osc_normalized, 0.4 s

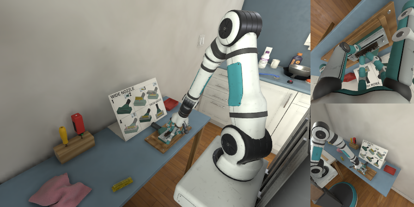R 424 -191 87, 26 0 -97, 97 0 26, 21, tips 0 -19 147, 109 -35 133, 11 15 146, -11 15 146, -111 -36 131. Base. Camera 49 496 753, 52 -67 -53, -75 -65 8

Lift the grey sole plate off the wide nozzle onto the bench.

[0.004, 0.006, -0.002, 0.000, 0.000, 0.000, 0.73, 0.000, 0.000, 0.000, 0.004, 0.000, -0.006, 0.000, 0.000, 0.000, 0.000, 0.000, 0.000, 0.000, 0.000, 0.000, 0.000, 0.000, 0.000]
